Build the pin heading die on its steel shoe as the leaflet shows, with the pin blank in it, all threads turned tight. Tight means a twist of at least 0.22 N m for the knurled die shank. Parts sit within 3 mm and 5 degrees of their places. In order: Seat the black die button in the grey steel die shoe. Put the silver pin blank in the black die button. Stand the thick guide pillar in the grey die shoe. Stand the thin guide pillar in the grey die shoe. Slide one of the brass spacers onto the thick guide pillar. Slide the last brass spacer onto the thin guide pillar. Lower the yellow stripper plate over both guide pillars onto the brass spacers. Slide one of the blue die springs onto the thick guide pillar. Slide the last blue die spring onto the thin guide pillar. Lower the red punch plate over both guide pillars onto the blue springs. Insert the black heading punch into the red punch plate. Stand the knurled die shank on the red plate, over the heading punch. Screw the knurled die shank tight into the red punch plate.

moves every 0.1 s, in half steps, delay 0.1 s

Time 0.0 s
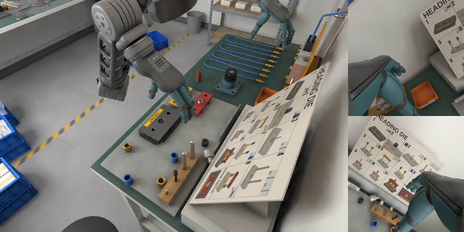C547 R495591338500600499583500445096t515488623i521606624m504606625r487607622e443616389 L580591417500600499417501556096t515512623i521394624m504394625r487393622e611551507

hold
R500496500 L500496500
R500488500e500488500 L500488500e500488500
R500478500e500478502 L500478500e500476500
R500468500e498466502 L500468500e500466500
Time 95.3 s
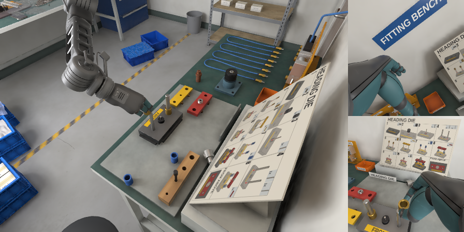C547 R472622367529587541583499444010t515530624i515565625m506545563r490542556e414566443 L580541417500600499417501556096t515512623i521394624m504394625r487393622e611501507

R504504507e485488499
R508504508e488488501
R506506509e493492504
R504508507
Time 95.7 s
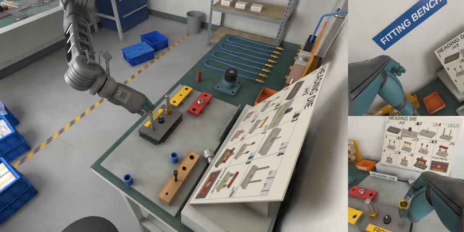C547 R474623369528587541583500444010t515530624i515565625m506545563r490542556e412564443 L580541417500600499417501556096t515512623i521394624m504394625r487393622e611501507

R503508505
R502510502
R500512500
R500510500
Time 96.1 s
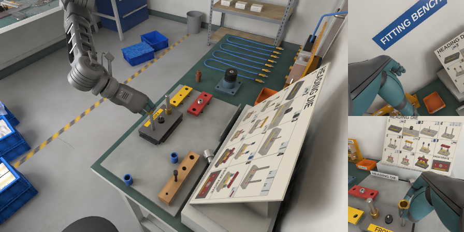C547 R474625370528587541583500444010t515530624i515565625m506545563r490542556e413564444 L580541417500600499417501556096t515512623i521394624m504394625r487393622e611501507

R500506500
hold
hold
hold
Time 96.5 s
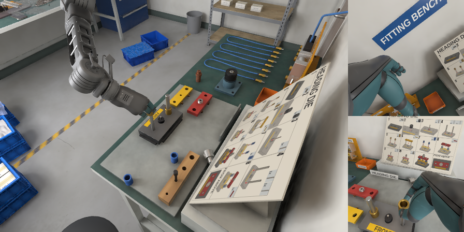C547 R474626370528587541583500444010t515530624i515565625m506545563r490542556e413565444 L580541417500600499417501556096t515512623i521394624m504394625r487393622e611501507

R500516500
R500536500
R500556502
R502570502
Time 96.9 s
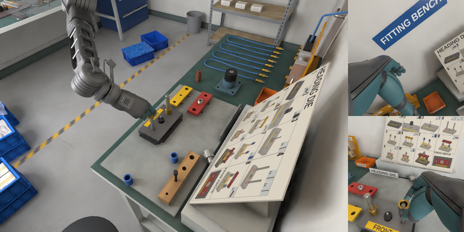C547 R474633370528587541583500444010t515530624i515565625m506545563r490542556e415566443 L580541417500600499417501556096t515512623i521394624m504394625r487393622e611501507

R502572500
R502564500
R500548500
R500532500
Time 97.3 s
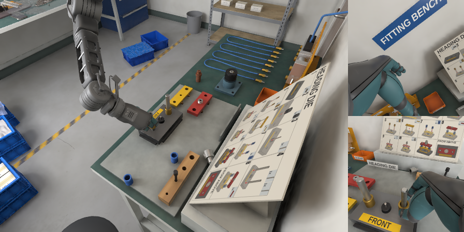C547 R474646370528587542583500444010t515530624i515565625m506545563r490542556e419570440 L580541417500600499417501556096t515512623i521394624m504394625r487393622e611501507

R500516500
hold
hold
R498500500
Rt501514496i502486496r500501500
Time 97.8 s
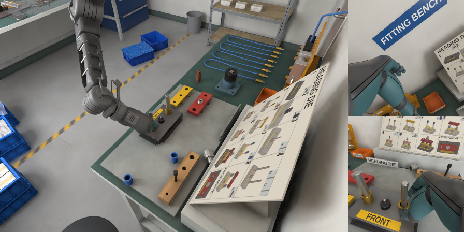C547 R474649370528587541583500444010t515530624i515565625m506545563r490542556e420571439 L580541417500600499417501556096t515512623i521394624m504394625r487393622e611501507

Rt500505499i501495499r500501500
Rt500499500i500501500r500499500
Rt500497500i500503500r500499500
Rt500495500i500505500
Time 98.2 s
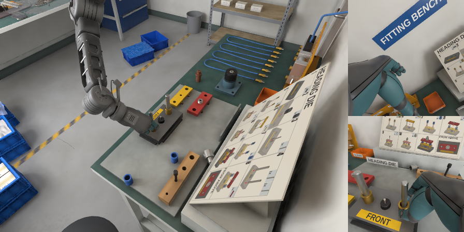C547 R474649370528587541583500444013t515528624i515568625m506545563r490542556e420571439 L580541417500600499417501556096t515512623i521394624m504394625r487393622e611501507

Rt500492500i500507500m500499505r500499504
Ri500504500m500500506r500499506
Rt500496500m500500506r500500507
Rm500500506r500499506
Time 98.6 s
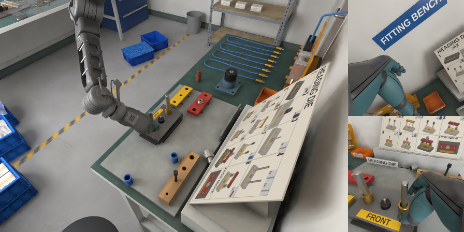C547 R474649370528587541583500444023t515521624i515573625m506544569r490541561e420571439 L580541417500600499417501556096t515512623i521394624m504394625r487393622e611501507

Rm500499505r500499504
R500496500
R500474500r500500501
R500448498e485488514
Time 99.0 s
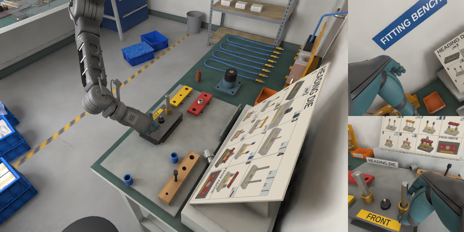C547 R474646370528587541583500444023t515520624i515573625m506543574r490540565e419570440 L580541417500600499417501556096t515512623i521394624m504394625r487393622e611501507

R500418498e475480518
R500402500e469474517
R500412500e472476512
R500436500e481482508
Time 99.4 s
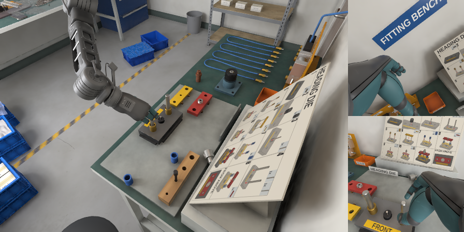C547 R474628369527587541583500444023t515520624i515573625m506543574r490540566e413565443 L580541417500600499417501556096t515512623i521394624m504394625r487393622e611501507

R502466500
R500488500
R500500500500500500500
hold
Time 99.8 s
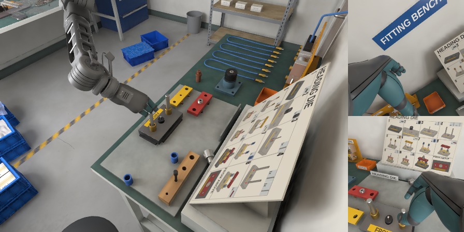C547 R474624370527587541583500444023t515520624i515573625m506543574r490540566e412564444 L580541417500600499417501556096t515512623i521394624m504394625r487393622e611501507

hold
R500500500t500497501i500505502m500500505
Rt500487502i502513502m499504522
Rt500476500i506525500m498527543
Rt501473498i507523498m499549544
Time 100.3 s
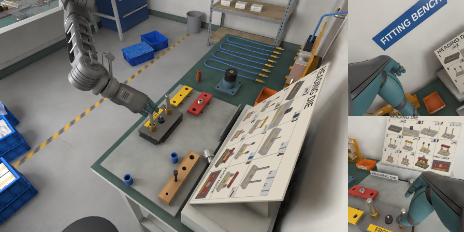C547 R474624370528587541583500444046t514507626i517588627m505548599r490540566e412564444 L580541417500600499417501556096t515512623i521394624m504394625r487393622e611501507

Rt501480497i506517497m501556526
Ri503509498m502535507
Rt500497499m501518500
hold
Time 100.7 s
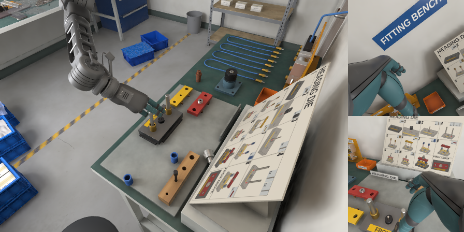C547 R474624370528587541583500444096t515488623i523606624m506603625r490540566e412564444 L580541417500600499417501556096t515512623i521394624m504394625r487393622e611501507

R500500502500498500500t500505501i500492501m500493500
R506498507498486500500t500517501i500488501m500489499
R512494516497470503500i500486500m500489499
R520490526493450504500t500512500i501488500m500488500
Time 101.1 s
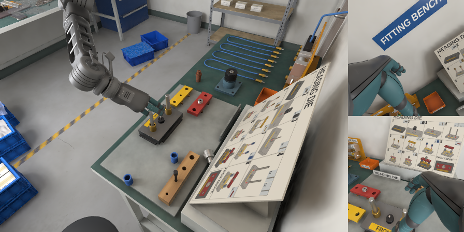C547 R475623371522588543588500453077t515502624i523594625m506595625r490540566e411563441 L580541417500600499417501556096t515512623i521394624m504394625r487393622e611501507

R526490535491436504500t500502500i501494501m500492501
R529490539488432503500t500508500i500496500m500495500
R527488541488430501500t500506500i500495500m500496500
R526488543489428498500i500497500m500495500e498492445
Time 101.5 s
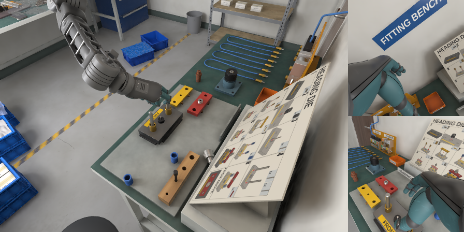C547 R480621380499592540600500500061t515510624i524585625m506586625r490540566e408560430 L580541417500600499417501556096t515512623i521394624m504394625r487393622e611501507

R528490543489428498500t500503500m500498500e503494446
R528492543489430496500t500511499i499495499m500495499r500500498
R526492543490430494500t500504500i500498500m500498500r500500501
R524494544492430493500t500497500m501500500r500500501
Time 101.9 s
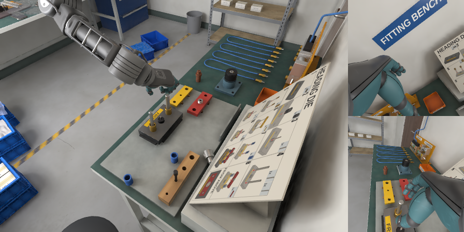C547 R485620388483595527586500551048t515518624i523581625m506581625r490540565e409559418 L580541417500600499417501556096t515512623i521394624m504394625r487393622e611501507

R524496544492430492500
R524498544492430492500m500501500
R524500544494430491500e526502449
R524506544495430489500e533506454
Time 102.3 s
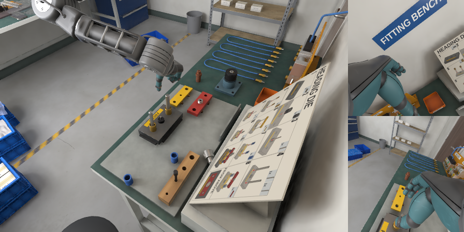C547 R490619397479597511548500587056t515511624i524582626m506582625r490540566e413558406 L580541417500600499417501556096t515512623i521394624m504394625r487393622e611501507

R522514544497430488500e536510457
R522526542499430488500e542514460
R522538542499430488500e548520469
R522550542501430487500e553526480
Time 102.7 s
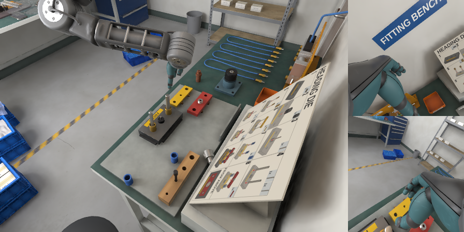C547 R495625406485599500498500600056t515511624i524582626m506582625r490540566e422561398 L580541417500600499417501556096t515512623i521394624m504394625r487393622e611501507

R520560543504430489500e555532490
R522566542504430489500e558536495
R522568542506430489500e559534499
R522568542508430490500e561532505
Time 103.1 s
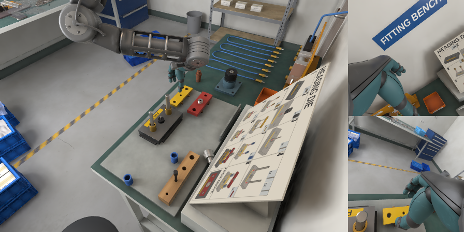C547 R500639415494600497448499585056t515511624i524582626m506582625r490540566e434568396 L580541417500600499417501556096t515512623i521394624m504394625r487393622e611501507

R519564539506434490500e557530508
R515552532507446492500
R511538520505462495500
R506518509502480498500
